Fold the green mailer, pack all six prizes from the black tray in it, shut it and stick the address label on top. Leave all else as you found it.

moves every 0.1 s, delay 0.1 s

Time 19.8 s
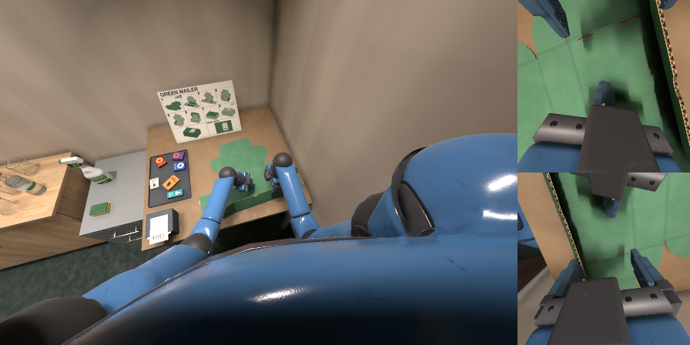C560 R513699345485598511468485594094e546654263 L490717351544588520492525404000e450647264

R510481486504513501460 L502518492502498495500
R513496489499523504460 L502517492508495492500
R514502491498527506500 L502516492511494490500
R514502491498528506460 L501516492510494490500
R514503490497529505460 L501516492504496494500
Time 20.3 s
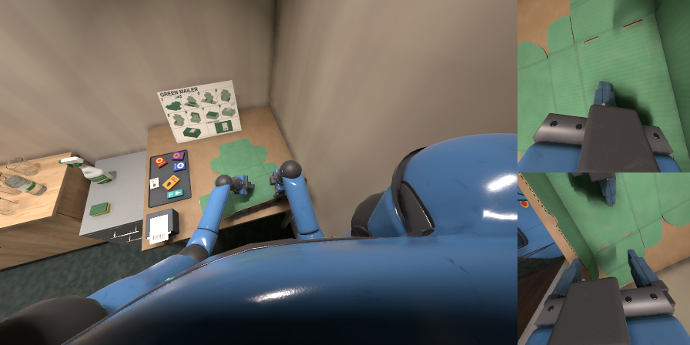C560 R520692337485597520508481598063e550653251 L490716351553574541505545411000e447651252

R514503491497529505460
R514503492498528505460 L502517492496500501500
R514503491498528505466
R514503490498528506500
R514503491498528506500
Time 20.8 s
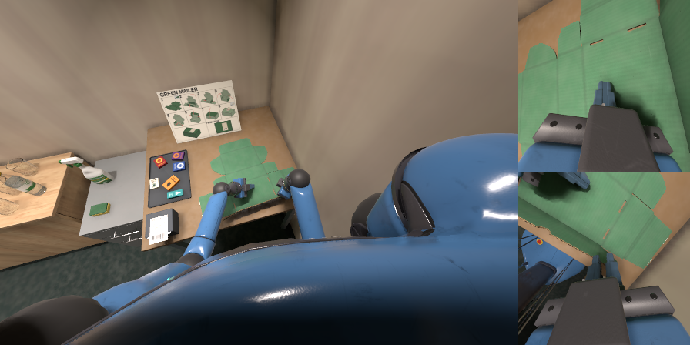C560 R528693331487596524560489579000e551651240 L490716351554572543508547412000e447652250

R514503491498528505500
R514503491497528505500
R514503491497528506500
R513502492498526505500
R508502495499516503500
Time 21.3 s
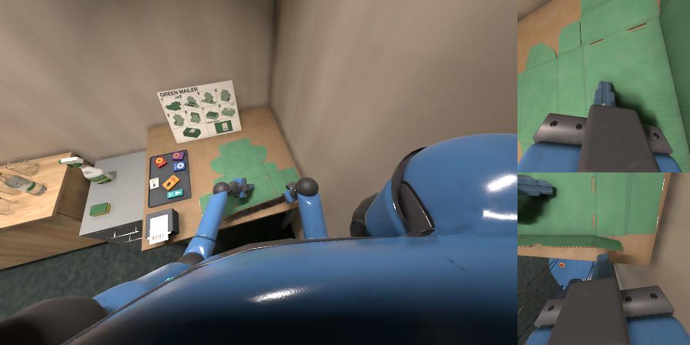C560 R535694325490596526592499538000e550649232 L490716351554572544508547412000e447652250

R503501499499506501500
hold
R500501503
R500503502
R503514502500499500500
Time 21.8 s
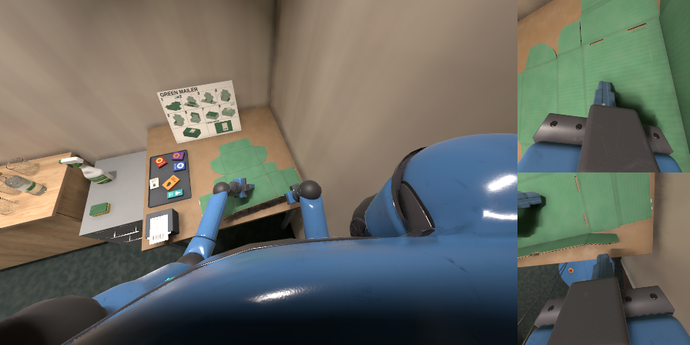C560 R536695325490596526594500533000e550649231 L490716351554572544508547412000e447652250

R505526501
R504532502
R501532504
R500527509
R499522515
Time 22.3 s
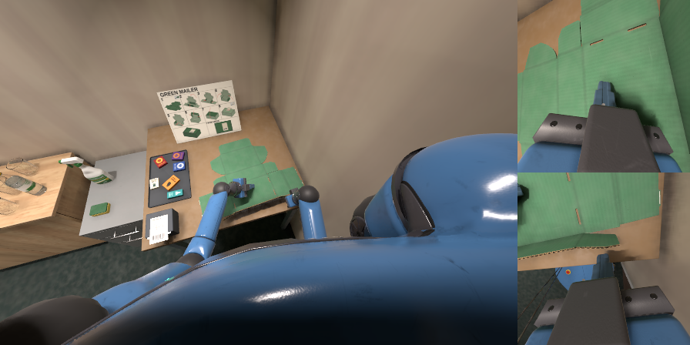C560 R537709325490596526594501534000e548649232 L490716351554572544508547412000e447652250

R498516523
R497510528
R494505530499500499500
R490503529498500499500
R483501524496500499500
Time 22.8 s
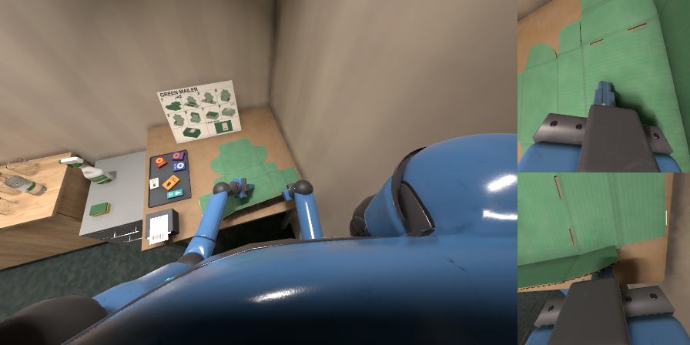C560 R534715340491596525594500534000e548653247 L490716351554572544508547412000e447652250

R478500519494500498500
R473500512493500497500
R471501505492500497500
R471501496492500498500
R472500489492500498500
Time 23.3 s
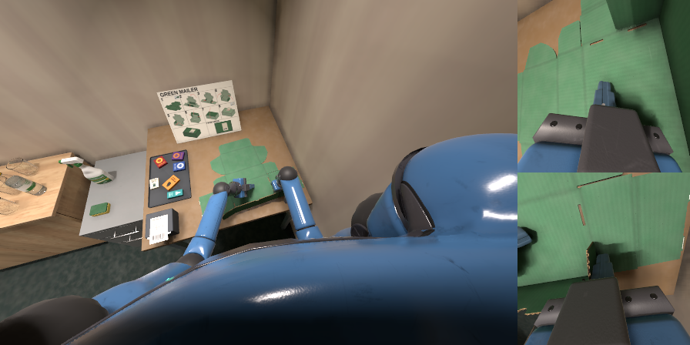C560 R522715344496599514594500534000e547654261 L490716351554572544508547412000e447652250

R477501481492500498500
R484501478494500498500
R492501485
R499501498
R508501514502500501500
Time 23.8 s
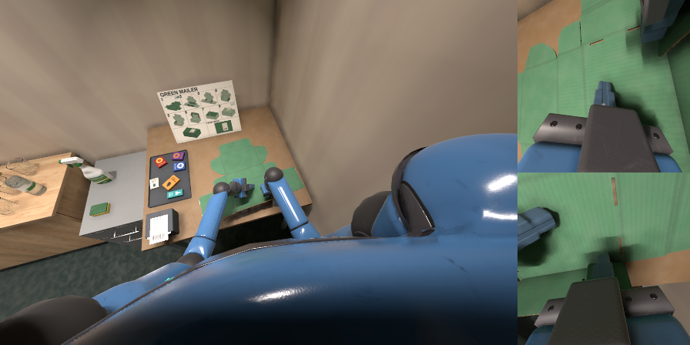C560 R513715336499600505594500534000e547654261 L490716351554572544508547412000e447652250

R516500526504500502500
R523496526507500503500
R528491520508500503500
R528484512508500503500
R525477508506500502500
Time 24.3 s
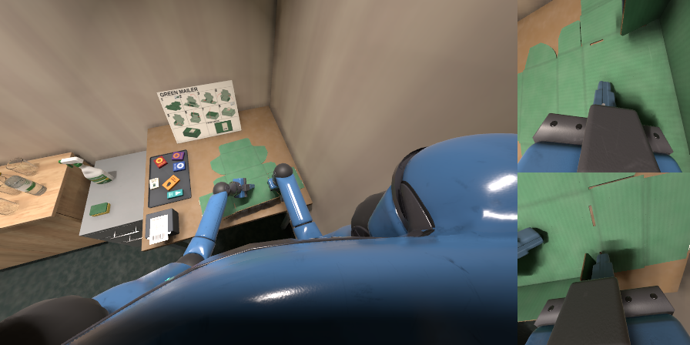C560 R524712346494599515594500534000e547654259 L490716351554572543508547412000e447652250

R519472505504500501500
R512472507503500501540
R500489520503500501540
R488507536503500502540
R483515543502500503540
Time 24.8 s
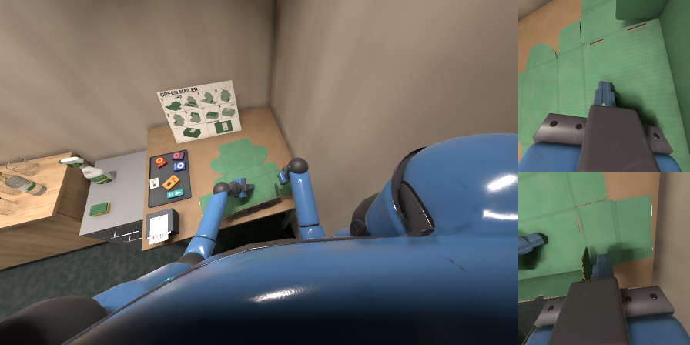C560 R529701353491597523594501534000e546654264 L490716351554572544508547412000e447652250

R482515544503500503540
R482515543504500503540
R482515542504500503540
R482515542503500503540
R483514540503500503533
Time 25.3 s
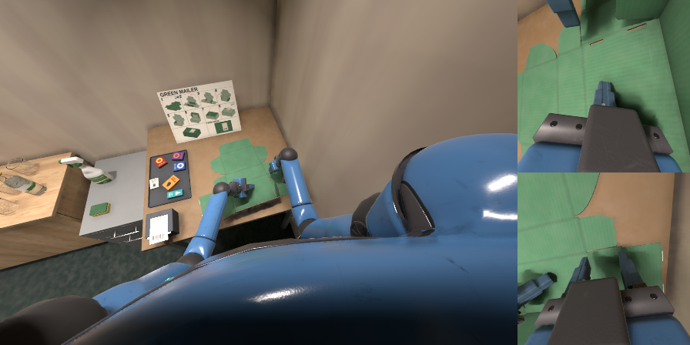C560 R519709376486595528594504535068e542652283 L490716351554572544508547412000e447652250

R489509525
R496504509
R500501502
hold
hold
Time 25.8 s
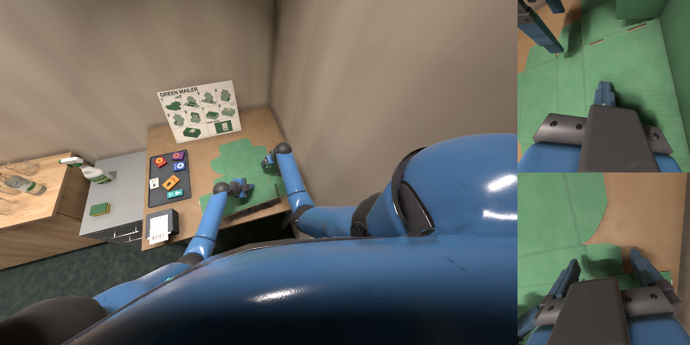C560 R515712384484594531594505535094e541650289 L490716351554572544508547412000e447652250

hold
R498508501
R496514500
R496516501
R496515501
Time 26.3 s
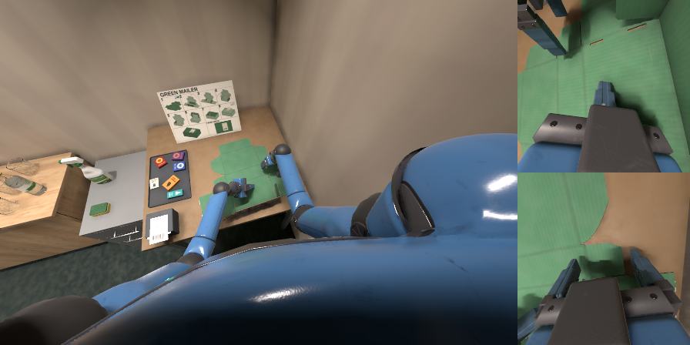C560 R514716384484594531594505535094e541650289 L490716351554572544508547412000e447652250

R495509500
R494505499
hold
R496504499
R494504499
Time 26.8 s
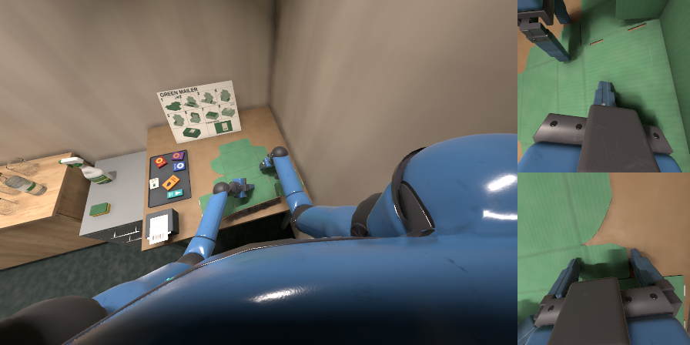C560 R513718384485594531594504534094e540650289 L489716351553572544508547412000e447652250

R492504498
R493502499
R494499499
R494494499
R494491499
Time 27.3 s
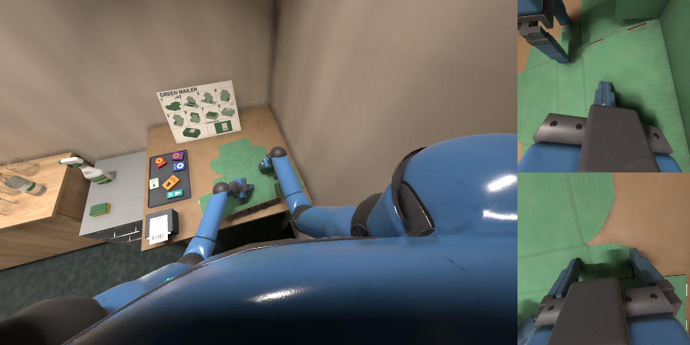C560 R511716383485594531594503534094e539650288 L489716350553573543508547412000e446652249

R493490498
R491489498
R489489497
R488489496
R487491496
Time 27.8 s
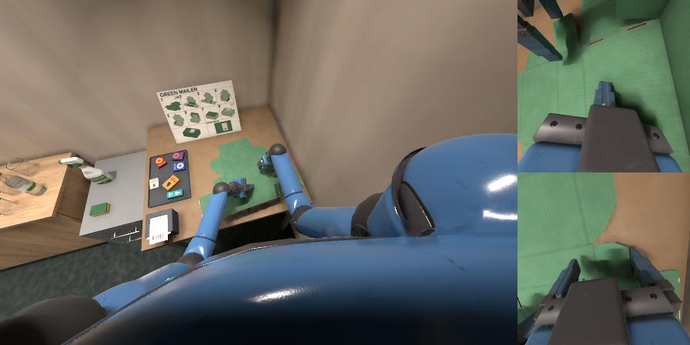C560 R510710382486594532594503534094e539650287 L489716351553573544508547412000e446652250

R488495496
R500506501
R513517506
R516523507
R511524505
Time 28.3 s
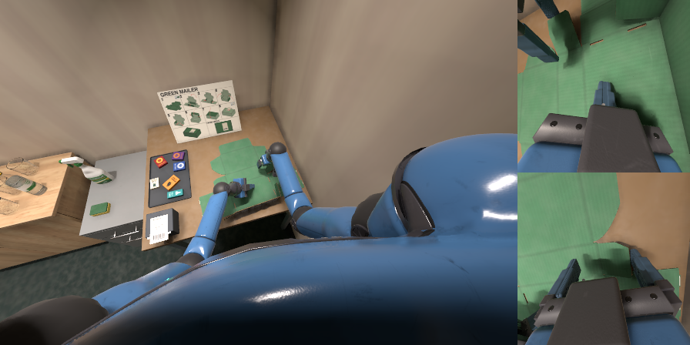C560 R511711383484594531594505535094e540650288 L490716351554572544508547412000e447652250

R505516503
hold
R500501501
hold
hold
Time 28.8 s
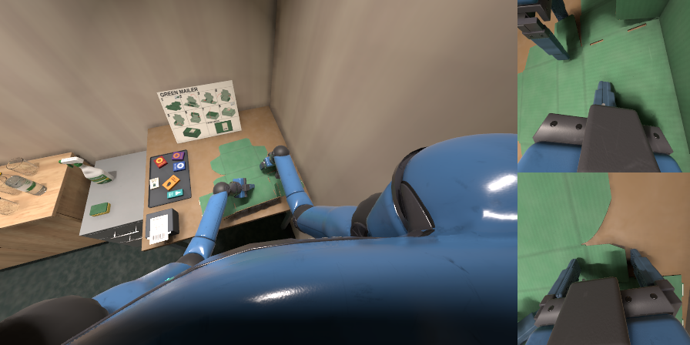C560 R513717383484594531594505535094e540650289 L490716351554572544508547412000e447652250

hold
R492494500
R485486497
R482482495499500501500
R480483494
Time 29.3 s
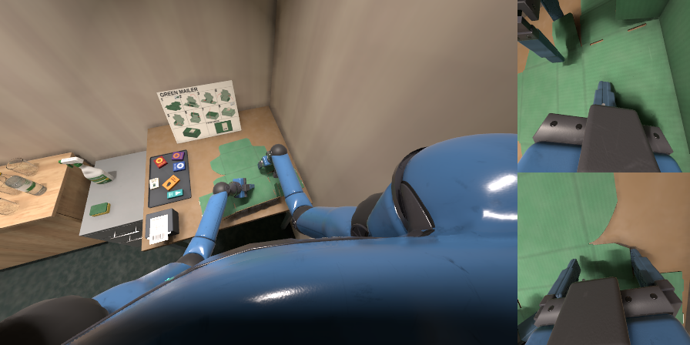C560 R508709382484594531594505534094e539650288 L489716351553572544508547412000e446652250

R476488492498499504500
R473492491497499506500
R471496491496500509500
R471497492496500511500
R472504492495500512500
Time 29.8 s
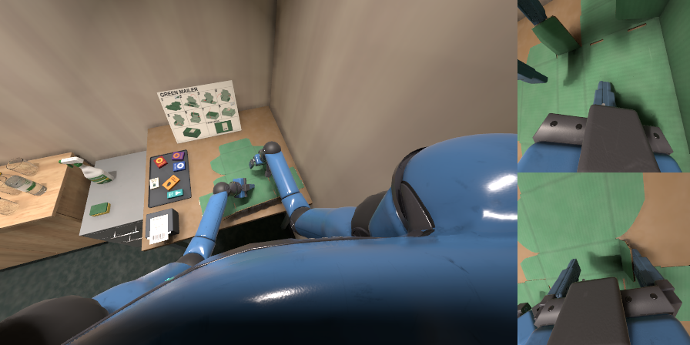C560 R496704378474593527593516534094e538650287 L490716351554572544508547412000e447652250

R474512492495499513500
R480518494496500512500
R487521496497500509500
R494514498498500505500
R498506500
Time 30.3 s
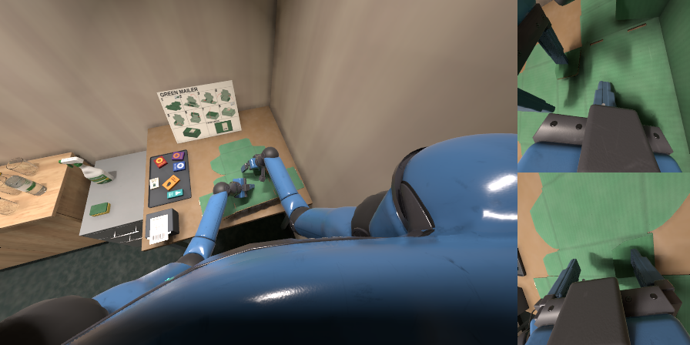C560 R486712374458588521588534533094e537650287 L490716351554572544508547412000e447652250

hold
R501500501499500499500
R508488504501500495500
R517477508504500490500
R528481512505500486500
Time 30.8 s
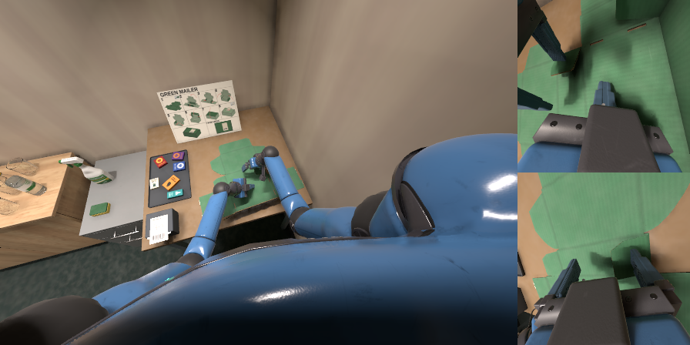C560 R490706375465591524591526533094e538650286 L490716351554572544508547412000e447652250

R534489514505500485460 L502515492
R522480508502500491460 L501504491495499500500
R505469496498502499460 L500491488494495500500
R492481477493505506460 L495483483493486499500
R486503459489508511460 L491480478492478497500
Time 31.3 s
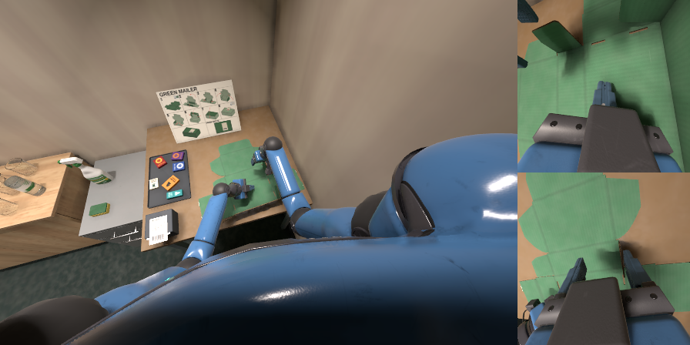C560 R497696370473594522594521528048e538651283 L488711344548575545522539411000e446653241

R486519453488509514460 L488482474491473496500
R488528456488509515460 L487483473490470496500
R490533461488508514500 L486485474490469495500
R492533466489507513500 L486487475490469495500
R495529479493505508500 L486488474490470496500
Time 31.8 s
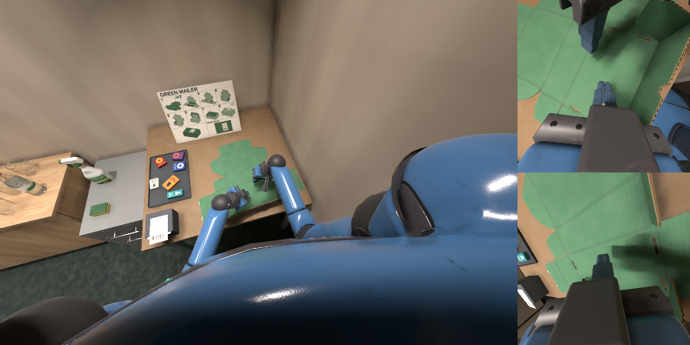C560 R491712349453588509588547507000e543654269 L481703330527581552570520432000e442654224

R498525492497502503500 L486488473490470496500
R500522497 L486489472490469496500
R501518498 L486490472490469496500
R501514498 L486492471490469496500
L486494472490470496500
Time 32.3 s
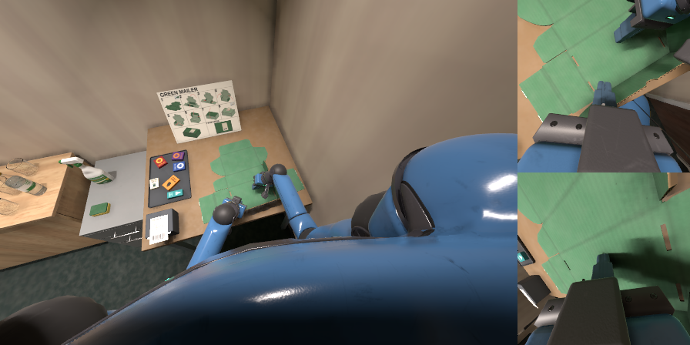C560 R491718350450586509587549506000e544654271 L474697317506588547597507475000e438653217

L487496472490470496500
L488497472489469496500
L488498470489469495500
L489498471490472496500
L493499483493483498500
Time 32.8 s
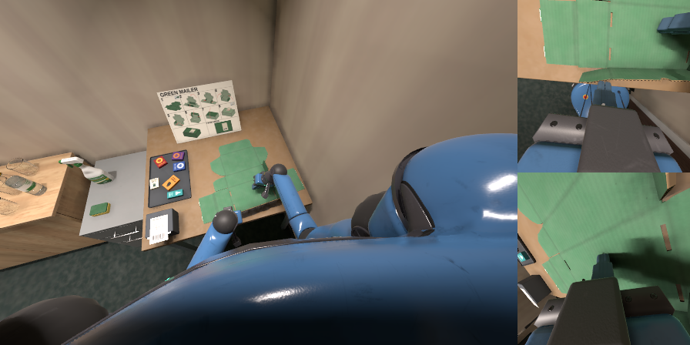C560 R491718350450586508587550506000e544654270 L467695299491596528594499533000e435652213

L498500496497494499500
L500501501
hold
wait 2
L500501503
L500501504
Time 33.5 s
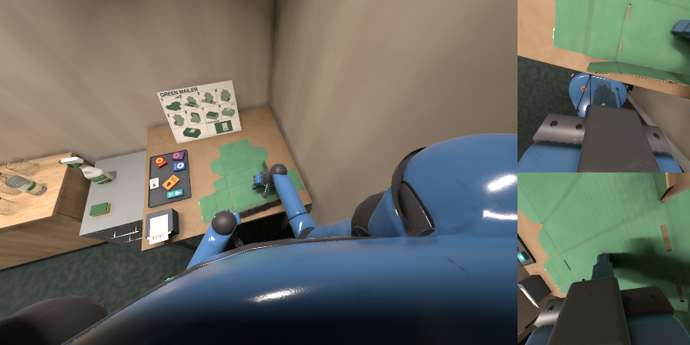C560 R491718350450586508587550506000e544654270 L467695298491596527594499535000e435652213

hold
hold
hold
L499512498499500501500
L499524494499501501500
L499530496
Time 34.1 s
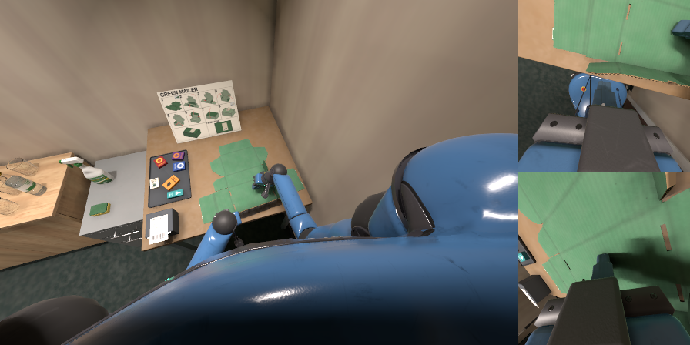C560 R491718349450586508587550505000e544654270 L466699297490596526594500535000e434652212

L499531502
L496527508
L492521514
L487515520
L485510524499500500500
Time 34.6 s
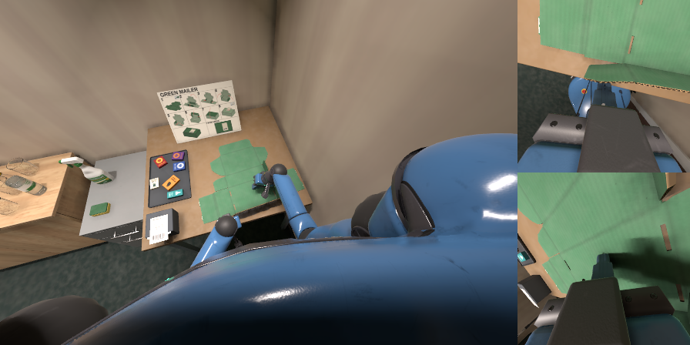C560 R491718349450586508587550505000e544654270 L464713300491596526594500535000e437652213

L486506528
L489503530498500500500
L497501530496500499500
L506500530494500498500
L514500528493500498500
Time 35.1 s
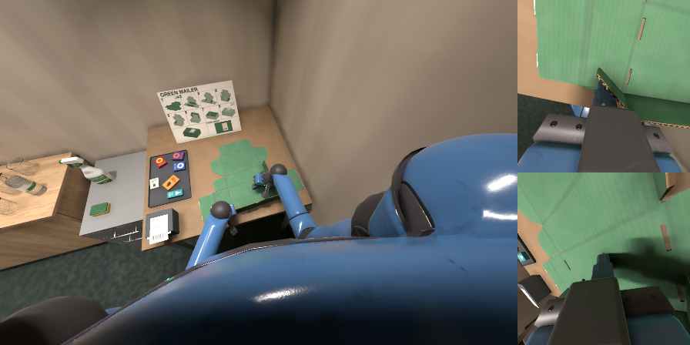C560 R491718350450586508587550506000e544654270 L459715314492597521594500534000e443654228

L520500524492500497500
L526500517492500497500
L531499513492500497500
L533500505492499498500
L529501495494499498500
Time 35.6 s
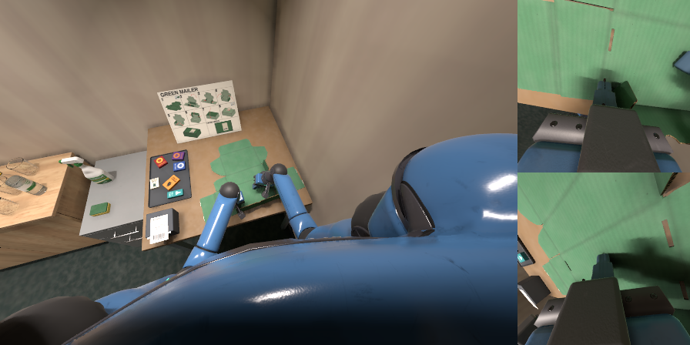C560 R491718350451587509587549506000e544654270 L472714323497600507594500534000e449653245

L517501494
L503500498
L485501505502500500500
L471500509505500502500
L466497505507500503500
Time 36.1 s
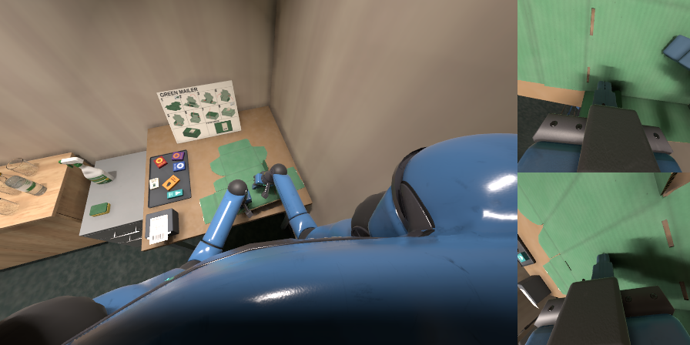C560 R491718350450586508587549506000e544654270 L472714323497600507594500535000e448653243

L467491498508500503500
L471484493507500503500
L476478491506500502500
L482472492504500502500
L487472498503500502540
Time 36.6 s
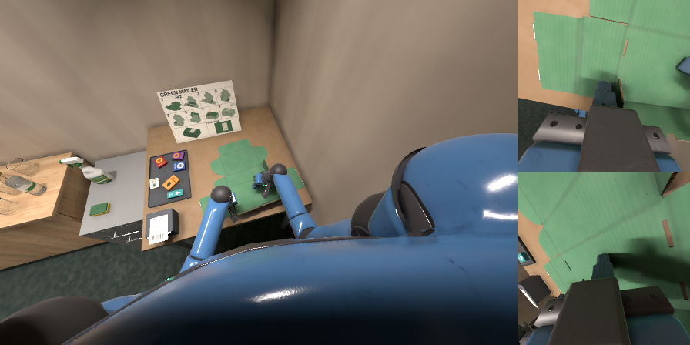C560 R491718350450586509587549506000e544654270 L458706319493598519594500535000e444654230

L488488517503500501540
L487507535503500500540
L487515544503500500540
L487515546504500500540
L487515546505500500540
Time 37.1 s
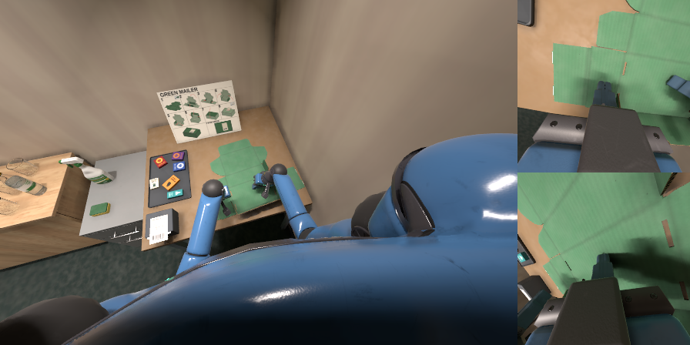C560 R491718349450586508587549506000e544654270 L450705335492596526594498534000e445653241

L487515545505500500540
L487515545505499500540
L488514542504500500540
L493509526503500500540
L498503510501500500540
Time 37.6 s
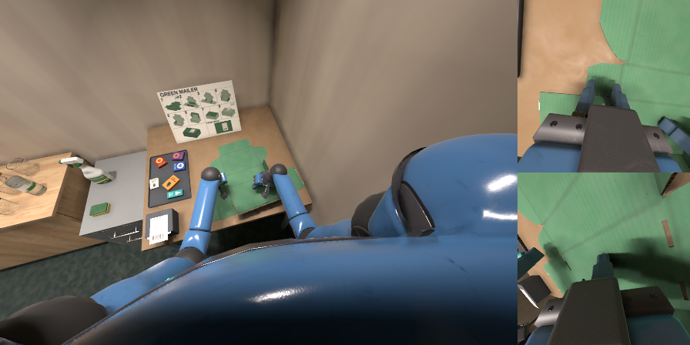C560 R491718350450586508587549506000e544654270 L444712355492594533594496535040e445650257

L500501502500500500540
L500500502500500500539
hold
L500501502
hold
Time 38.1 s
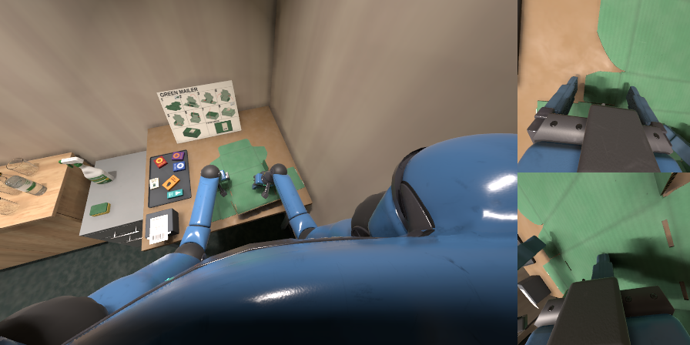C560 R491718350450586509587549506000e544654270 L444712356492594533594495535094e445650257

hold
hold
hold
L499502501
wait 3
L502507502500499499500
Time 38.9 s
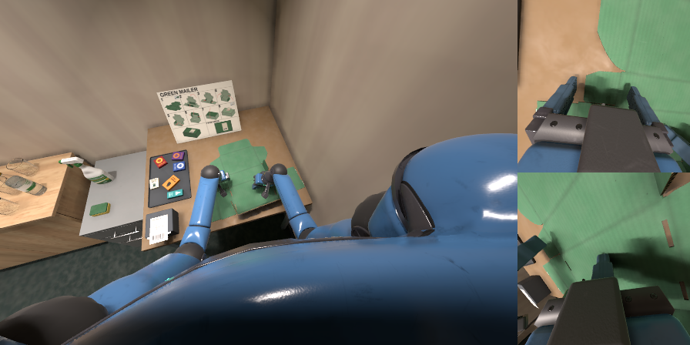C560 R491718350450586509587549506000e544654270 L444712356492594533594495535094e445650257

L504513502
L505515502500499500500
L505514502501498500500
L506509502
L506504503
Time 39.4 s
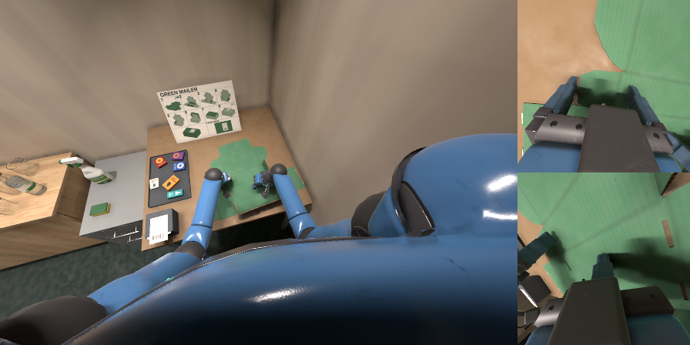C560 R491718350451586509587549506000e544654270 L446717356491594534593495537094e446649258

L505504503
L504504503
L506504503
L508503504
L508501504
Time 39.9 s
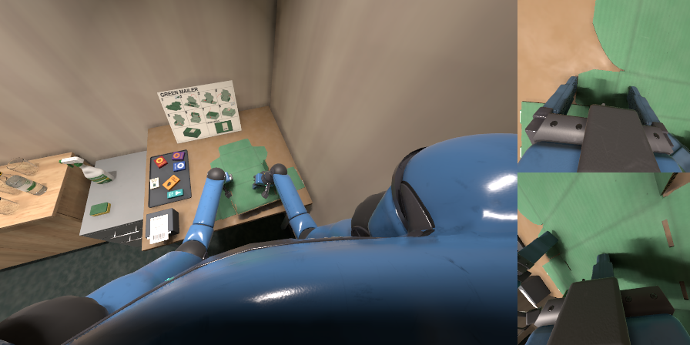C560 R492718350451587509587549506000e544654270 L448718357490594533593497537094e447649259

L508498504
L508494504
L509490504
L510488505
L511488505
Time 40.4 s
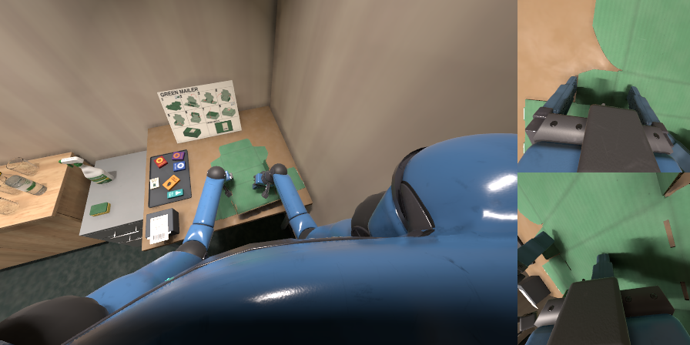C560 R492718350451587509587549506000e544654270 L449713357490594534593497537094e447649259

L513488505500500497500
L513489505
L515490506
L513493505
L502505501
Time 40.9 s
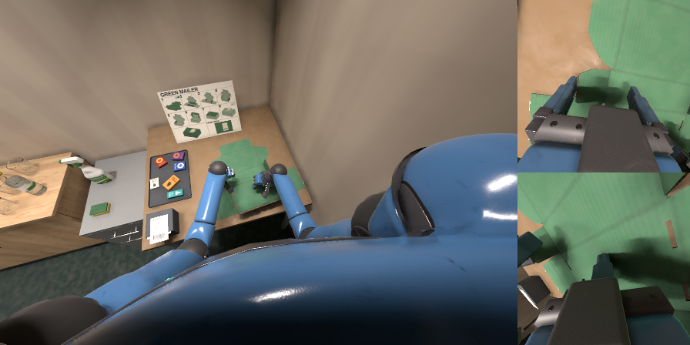C560 R491718350451587509587549506000e544654270 L452706359490594533593497537094e448649260

L488517496
L485524495
L489524497
L495516499
L499506501
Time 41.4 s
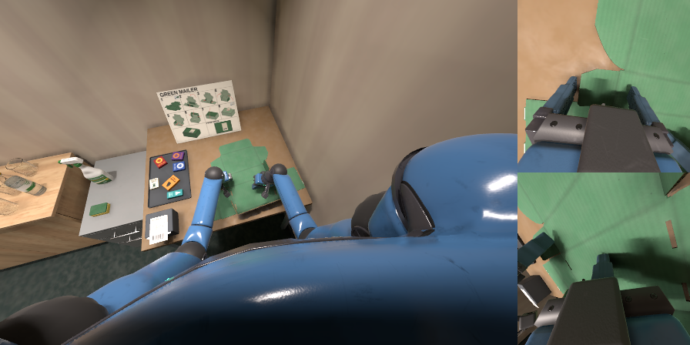C560 R491718350450586509587549506000e544654270 L447716356492594534593494537094e446650258

hold
hold
L507494505500501500500
L515488508
L518483509
